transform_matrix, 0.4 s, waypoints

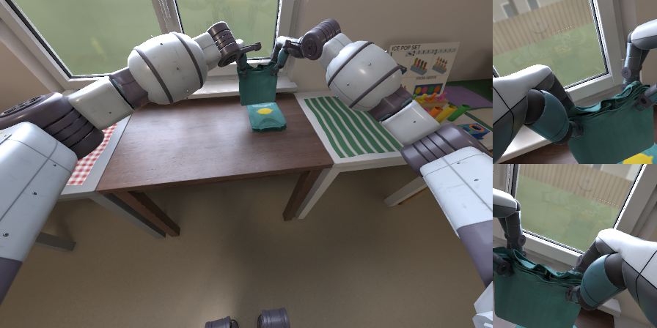R 981 -234 255, 36 29 -88, 92 1 38, 2, tips 22 39 154, 31 62 155, 7 62 154. L 979 -108 251, 35 -30 -89, -93 1 -37, 0, tips 21 -42 154, 28 -63 155, 6 -61 154. Base. Head -8 52. Camera 228 -11 562, 61 -9 -79, -14 -99 0
right matrix: -0.117 0.924 0.364 0.981 0.957 0.006 0.291 -0.234 0.266 0.382 -0.885 0.255; gripper: 0.002; thumb: 0.022 0.039 0.154; index: 0.031 0.062 0.155; middle: 0.007 0.062 0.154
left matrix: -0.121 -0.928 0.353 0.979 -0.954 0.010 -0.298 -0.108 0.273 -0.373 -0.887 0.251; gripper: 0.000; thumb: 0.021 -0.042 0.154; index: 0.028 -0.063 0.155; middle: 0.006 -0.061 0.154
base: 0.000 0.000 0.000
head: -0.140 0.906

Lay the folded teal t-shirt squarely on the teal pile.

right matrix: -0.116 0.922 0.368 1.045 0.957 0.005 0.289 -0.279 0.264 0.386 -0.884 0.249; gripper: 0.000; thumb: 0.025 0.073 0.141; index: 0.028 0.041 0.145; middle: 0.007 0.053 0.150
left matrix: -0.121 -0.926 0.358 1.041 -0.954 0.009 -0.299 -0.153 0.273 -0.378 -0.885 0.244; thumb: 0.025 -0.076 0.141; index: 0.029 -0.041 0.145; middle: 0.007 -0.051 0.149
head: -0.141 0.906
